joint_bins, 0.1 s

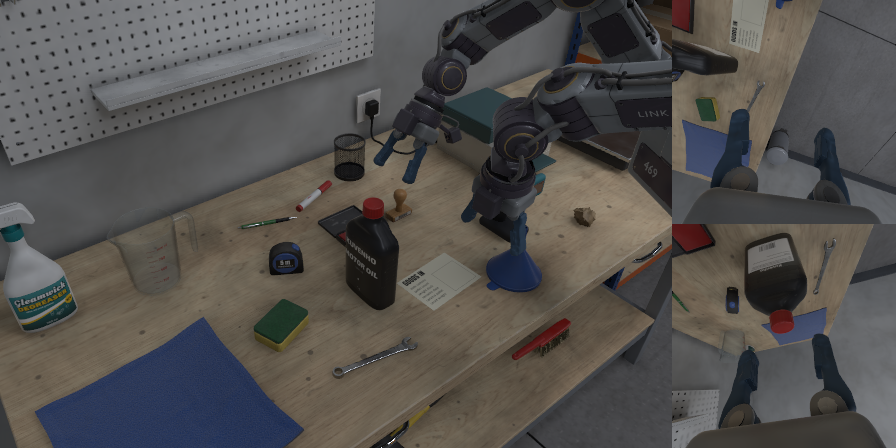R joints 143 -8 -30 111 -48 -4 152, 462 -234 286, 50 30 -81, -52 86 0, 60. L joints 144 0 46 96 27 -50 51, 372 9 325, -3 -15 -99, -56 82 -11, 72. Torso joints 650. Base. Camera 676 628 846, -10 -78 -62, -99 13 -1

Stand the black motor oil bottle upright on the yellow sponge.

123 129 131 124 131 131 129 212 128 128 128 128 128 128 128 255 128 128 128 128
